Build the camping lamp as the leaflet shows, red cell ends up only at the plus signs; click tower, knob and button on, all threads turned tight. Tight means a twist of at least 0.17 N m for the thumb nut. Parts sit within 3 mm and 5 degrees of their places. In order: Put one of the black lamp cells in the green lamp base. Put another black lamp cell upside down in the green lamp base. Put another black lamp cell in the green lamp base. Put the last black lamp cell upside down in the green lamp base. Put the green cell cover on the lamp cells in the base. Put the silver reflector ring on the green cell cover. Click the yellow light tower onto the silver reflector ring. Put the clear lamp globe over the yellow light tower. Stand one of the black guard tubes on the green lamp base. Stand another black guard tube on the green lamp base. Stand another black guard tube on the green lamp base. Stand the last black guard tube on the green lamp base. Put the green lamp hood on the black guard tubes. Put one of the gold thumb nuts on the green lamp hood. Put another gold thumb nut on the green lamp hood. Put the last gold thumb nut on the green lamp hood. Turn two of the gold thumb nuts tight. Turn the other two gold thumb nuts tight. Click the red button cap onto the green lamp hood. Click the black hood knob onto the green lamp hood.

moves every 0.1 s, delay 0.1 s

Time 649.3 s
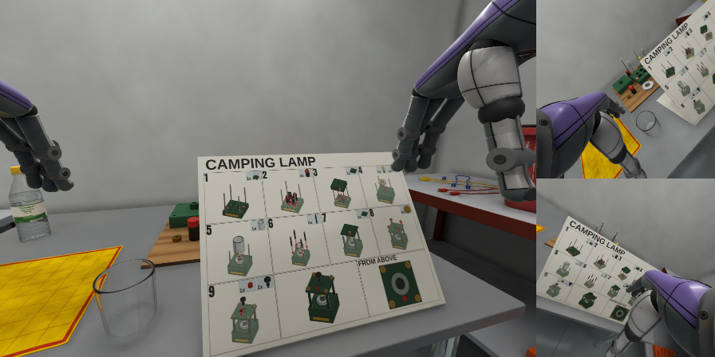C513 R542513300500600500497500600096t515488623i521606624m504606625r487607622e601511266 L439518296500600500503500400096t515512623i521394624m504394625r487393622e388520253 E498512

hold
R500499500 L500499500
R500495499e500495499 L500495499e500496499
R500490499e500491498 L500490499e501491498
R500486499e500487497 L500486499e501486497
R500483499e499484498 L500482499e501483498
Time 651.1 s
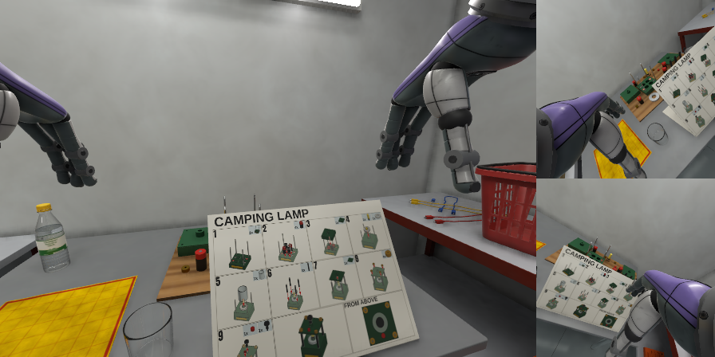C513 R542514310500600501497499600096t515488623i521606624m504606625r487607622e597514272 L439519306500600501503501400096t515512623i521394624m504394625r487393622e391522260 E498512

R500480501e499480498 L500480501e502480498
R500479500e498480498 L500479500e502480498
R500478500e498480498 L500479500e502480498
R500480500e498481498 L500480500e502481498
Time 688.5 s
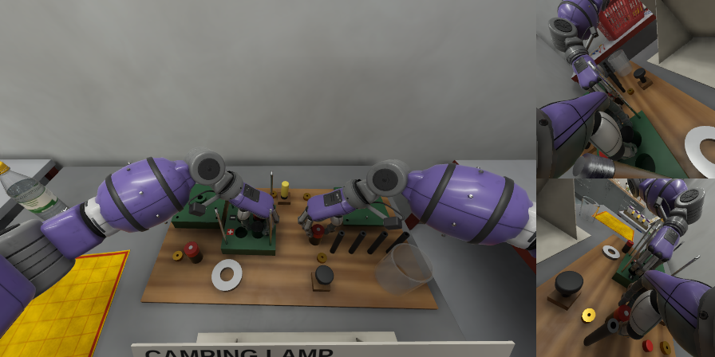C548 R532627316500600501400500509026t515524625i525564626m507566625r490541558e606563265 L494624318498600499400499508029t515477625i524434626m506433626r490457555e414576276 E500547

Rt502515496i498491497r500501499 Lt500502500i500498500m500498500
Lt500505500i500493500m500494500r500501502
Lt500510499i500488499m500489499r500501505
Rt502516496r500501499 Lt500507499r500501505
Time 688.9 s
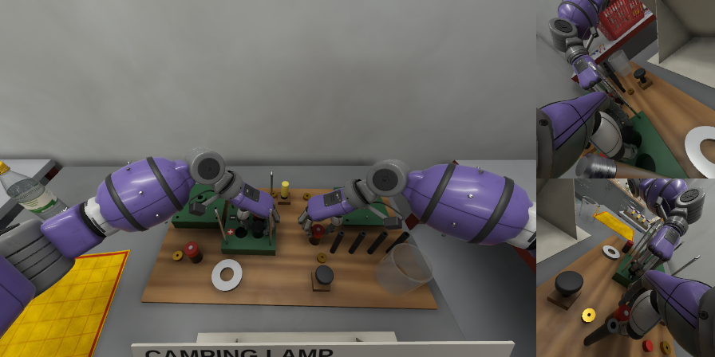C548 R532627316500600501400500509026t515524624i525564626m507566625r490542556e606563265 L494624318498600499400499508037t515481625i524429626m506428626r490457556e414576276 E500547

Lt500504500r500501505
Ri498490497 Lm500498500r500501505
Rm499494498 Lr500501504
Rt502517496 Lr500501503
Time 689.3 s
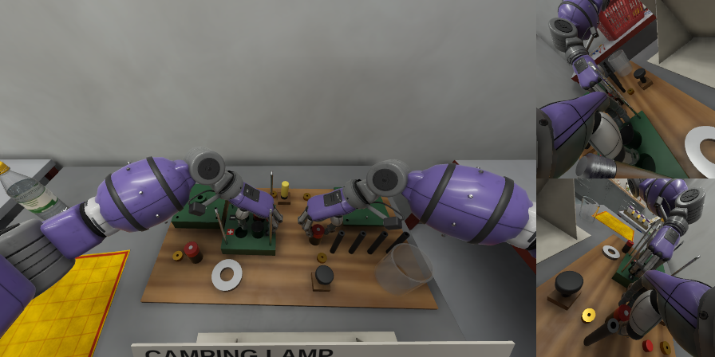C548 R532627316500600501400500509026t515524624i525564626m506566625r490543556e606563265 L494624318498600499400499508051t515487625i524420625m506421625r490459564e414576276 E500547

L500499500i499500500r500501502
L500496500
Rt502518496i498489497 L500486500
R500498500 L500475500
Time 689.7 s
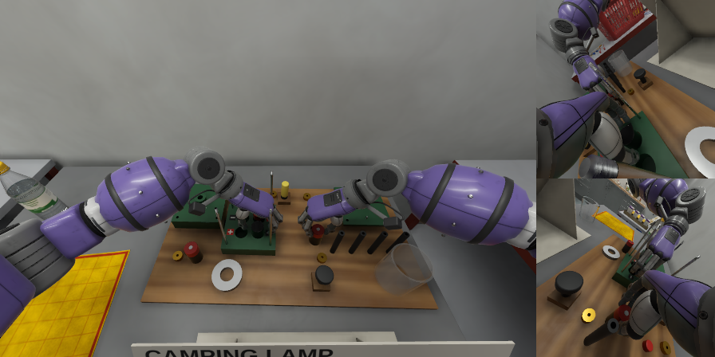C548 R532627316500600501400500509025t515525624i525564626m506566625r490543556e606563265 L494622318498600499400498508051t515487625i523420625m506421625r490460566e414576277 E500547

R500487500t502518495 L500462500
R499473500m500493498 L500454499
R497459500500502500500t502519495i498488496 L500449500
R493453500500505500500 L498450499500499500500
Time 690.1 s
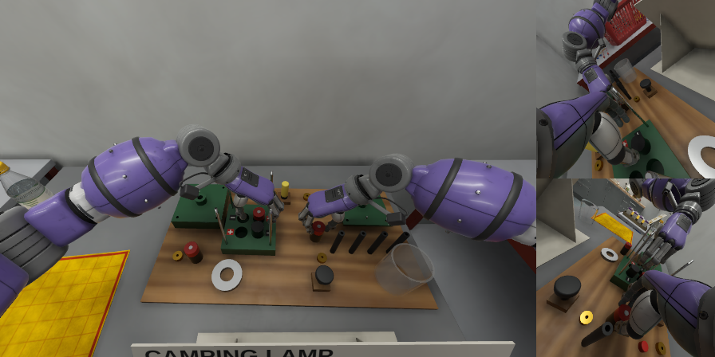C548 R532619316500600501400500509025t515525624i525564626m506566625r490543556e608560265 L494607317498600500400499508051t515487625i523420625m506421625r490460566e412569280 E500547

R482452501500512500500e502481507 L487454496500494500500
R470457500499520500500 L473462491500487500500
R460463500499527500500 L459476487500480500500
R456470500499531500500 L450489484500476499500e450485459
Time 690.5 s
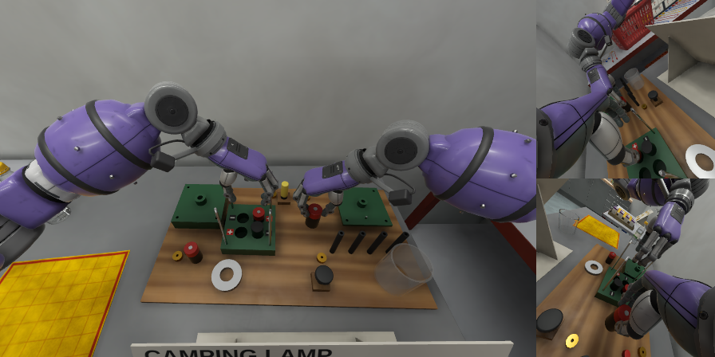C548 R523601317500600500405500530025t515525624i525564626m506566625r490543556e606554270 L486589315498600500400498495051t515487625i523420625m506421625r490460566e402562276 E500547

R453474501500533500500 L445496482500474499500
R453477501500532500500 L447501482500475499500
R452478502500533501500 L452509485500477500500
R453482502500533501500 L460518487500481500500
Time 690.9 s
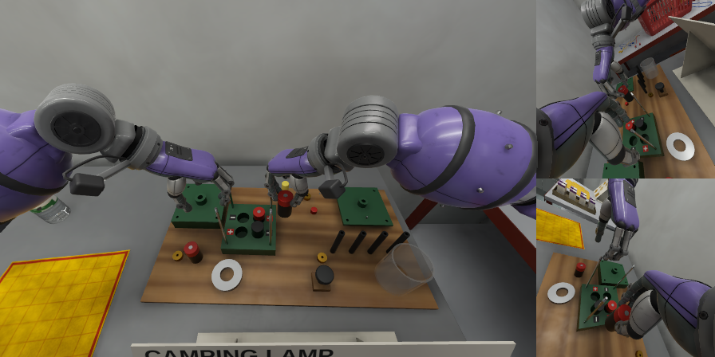C548 R504590317501600500428501569025t515525624i525564626m506566625r490543556e591554284 L464587308500600500409500460051t515487625i523420625m506421625r490460566e383554254 E500547

R455492501501532500500 L471526491500486500500
R458502501500529500500 L482531494500492500500
R469515501500522500500e455508513 L492533498500496500500
R480525501500515500500 L497534499
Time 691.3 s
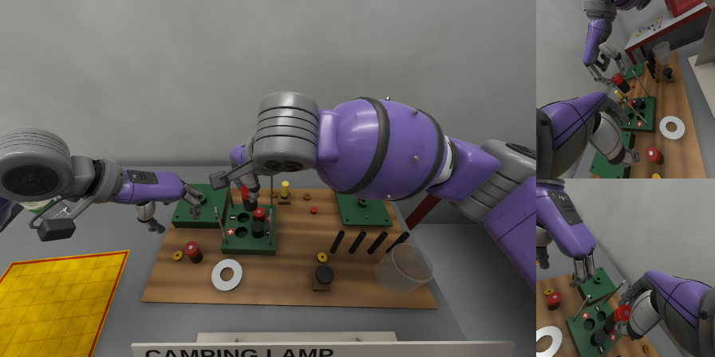C548 R486587318499600500464500593025t515525624i525564626m506566625r490543556e568556294 L454599305500600500417500444051t515487625i523420625m506421625r490460566e378551243 E500547

R491529500500507500500 L499533500
R496528499500503500500 L500532500
R499527499 L500531500
R500526500 L500527500
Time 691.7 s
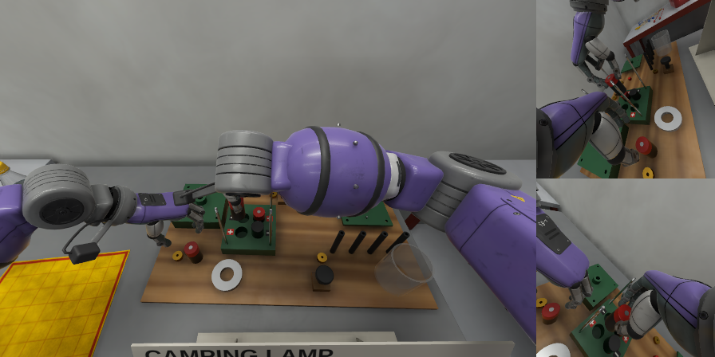C548 R482599318500600500474500596025t515525624i525564626m506566625r490543556e564563293 L453613305500600500418500443051t515487625i523420625m506421625r490460566e379555242 E500547

R501526500 L500516500
R501526500e502509495
R500526500
R500523500 L500500500
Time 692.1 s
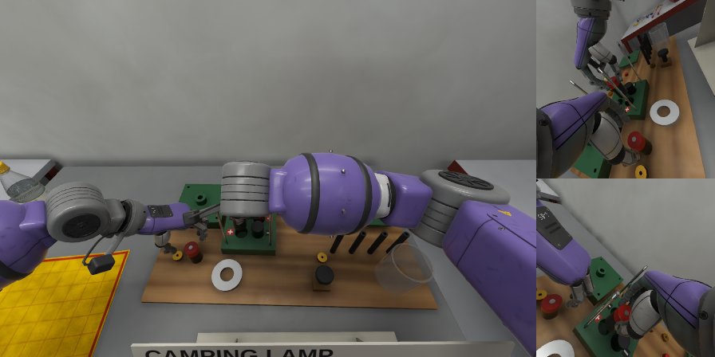C548 R482612318500600500473500596025t515525624i525564626m506566625r490543556e565567290 L453618305500600500418500443051t515487625i523420625m506421625r490460566e379557242 E500547

R500514500
R500505500
hold
hold
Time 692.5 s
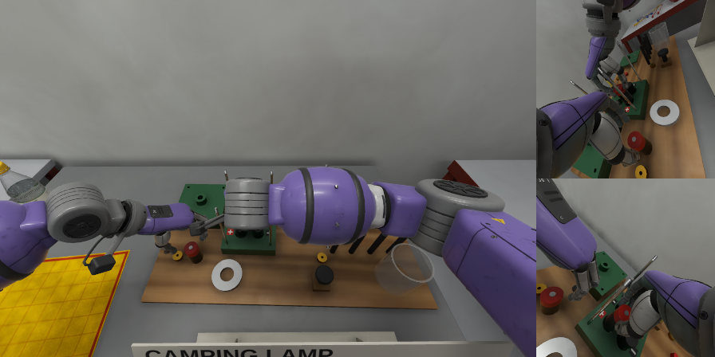C548 R482616318500600500473500596025t515525624i525564626m506566625r490543556e565569289 L453618305500600500418500443051t515487625i523420625m506421625r490460566e380557242 E500547

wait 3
R500502500501500500500 L500508500t500495500i500505500m500505500
R499504500502499499500 L500516500
R499505500 L500520499499500500500t500495500i500505500m500505500
R499504500501500500500 L500518500t500495500i500504500m500505500
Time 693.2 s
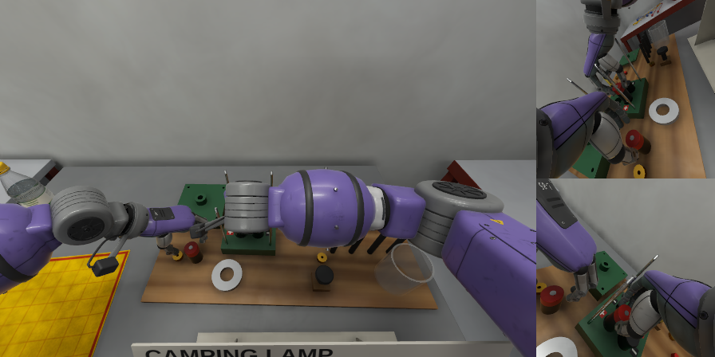C548 R482617318501600502473499596025t515525624i525564626m506566625r490543556e564570289 L453623305500600500418500443043t515483625i523425625m506425625r490460566e380560242 E500547

R500505500t504518495i497488496 L500512500t500495500i500504500m500505500
R500506500501500500500 Lt500495500i500504500m500505500
R500508500 Lt500495499i500504500m500505500
R500511500 Lt500495499i500504500m500505500
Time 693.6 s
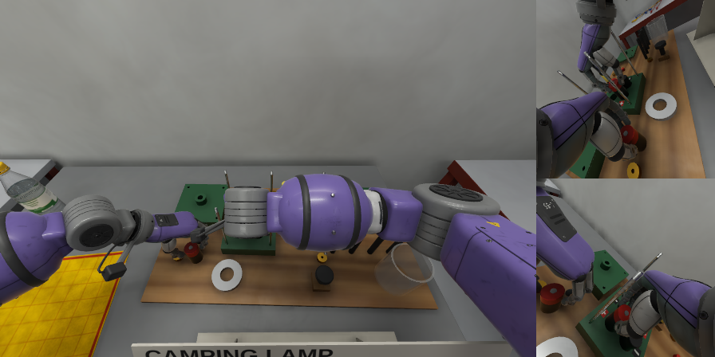C548 R482620318501600503473497596025t516525624i524564626m506566625r490543556e564571288 L453627305500600500418499443030t515476625i523430625m506432625r490460566e381561242 E500547

R500513499 Lt500495500i500504500m500505500
R500513499 Lt500501500i500502500m500499500
R500508500t501519495m501493497 Lt500495499m500503499r500500499
Lt501488497i500504499m500506498r500500497
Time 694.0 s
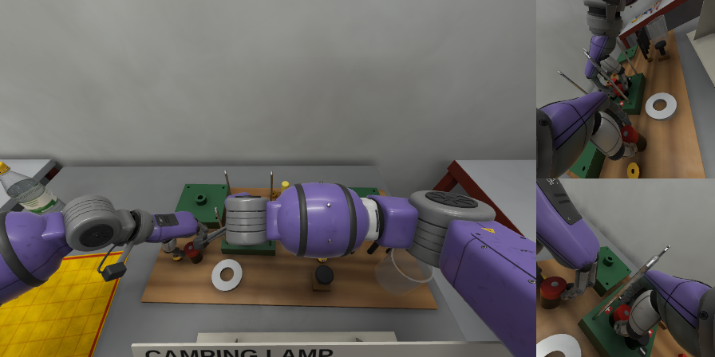C548 R482625318501600503473498596025t516525624i524564626m506566625r490543556e564574287 L453627305500600500418499443028t515476624i523432625m506433626r490460566e381561242 E500547

Lt501485496i499506498m500507497
Lr500500497
Lt501485496i499507498m500508497r500500497
hold
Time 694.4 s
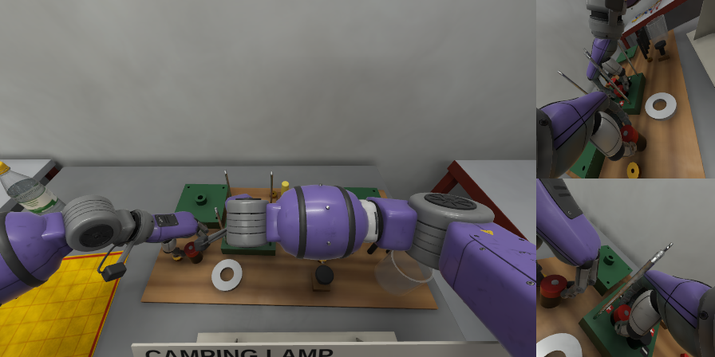C548 R482625318501600503473497596025t515525624i524564626m507566625r490543556e564574287 L453627305500600500418499443026t516474624i523432625m506433625r490460562e381561242 E500547

R500500500t501514497i498491497m500495498 L501497500r500500497
Rt500505499i499497499m500498499 L501486500
R500499500t500499500i500501500m500501500 L500471500i499508498r500499497
Ri500501500m500501500 L499457500t501485496m500509497
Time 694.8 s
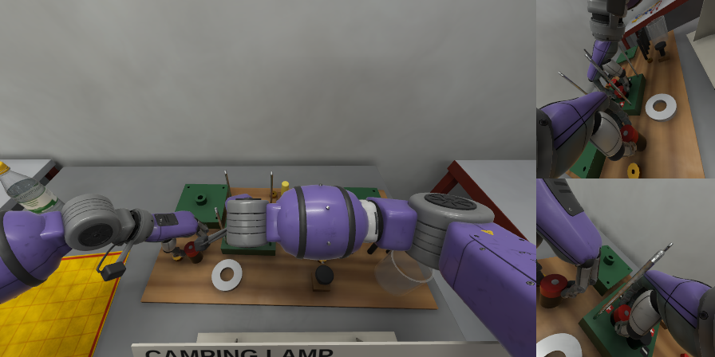C548 R482625318501600503473497596027t515524625i525565626m507567625r490543556e564574287 L453623305500600500418499443026t516474624i524432625m506433625r490460559e380559242 E500547

R500496500t500499500i500502500m500502500e500495503 L500446501500500499500t501484496r500499498
R500485500t500498500i500502500m500502500e501491505 L502442502499499497500r500499499
R502473500499500502500t500495500i500507500m500505500r500499502e505488506 L504443503499498495500r500499499
R508462503498501509500t500490500i499513500m500510500r500499505e520487502 L508443508497497487500
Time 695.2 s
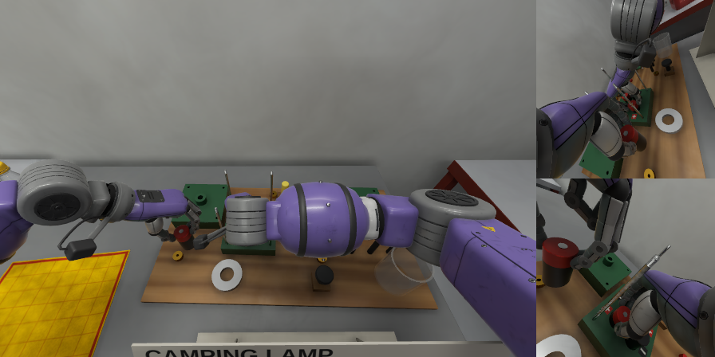C548 R482618318499600503473497596034t515521625i525568626m507570625r490543556e565571289 L454598305504600499419502442026t516474624i524433625m507434625r490458557e378550242 E500547

R514457505497502517500t500492500m500509500r500497506e535489495 L512447512495496480500
R519456508496504525500t500496500m500506500r500498507e547492485 L517452517494494473500
R522460508495504529500r500499505e552496477 L520461519493493468500
R523463509495504531500e551497471 L521470520493493466500e504510504
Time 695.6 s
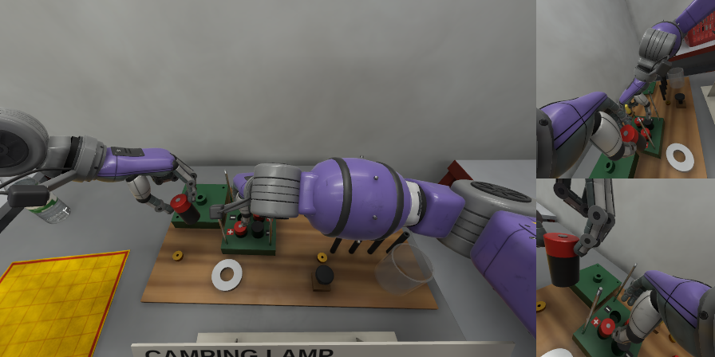C548 R487603320473596499478495597051t515514625i524579626m507579625r490540563e583567283 L461580310533594494426521436026t516474624i524433625m507434625r490458556e378549244 E500547

R523464508495504531500r500500502e547497469 L521476520492493466500
R522464508496504531500 L521480519493492467500
R522465509495504530500 L522483519493492467500
R522464509495504531500 L523484519492492466500
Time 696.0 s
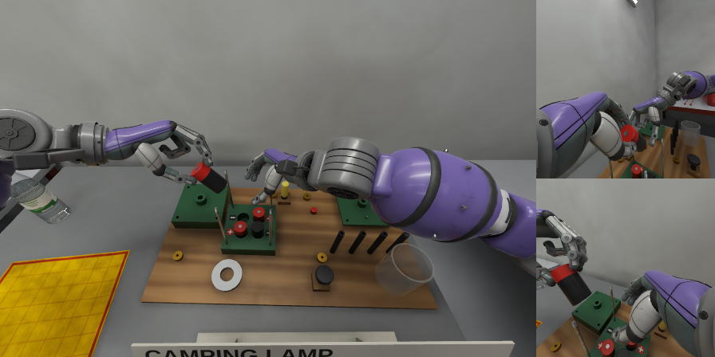C548 R495587323435576496486493599051t515514625i524580626m507580625r490540566e600566270 L471568318573567491449545426026t516474624i524433625m507434625r490458556e381559246 E500547

R521465509495504532500 L524484519492493466500
R521466508495504532500 L524485518493492467500
R520467508495504530500 L522485517493492469500
R519468508496504529500e512497483 L519488514494494473500
